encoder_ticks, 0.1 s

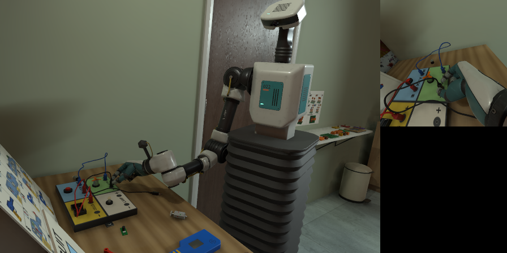R joints 10 4 81 -56 -73 147, 495 -415 50, 70 -38 -60, -47 -88 1, 8, tips 17 31 124, 17 63 125, 6 44 64, -10 43 56, -22 42 51. Torso joints 350. Base. Camera 1079 367 501, -78 -58 -22, -61 79 7
2163,2098,2967,1405,1221,3716,8,17,31,124,17,63,125,6,44,64,-10,43,56,-22,42,51,350,0,0,2048

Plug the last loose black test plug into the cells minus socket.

2145,2090,3071,1424,1172,3634,14,16,26,124,15,66,125,6,44,70,-10,41,60,-22,40,55,350,0,0,2048
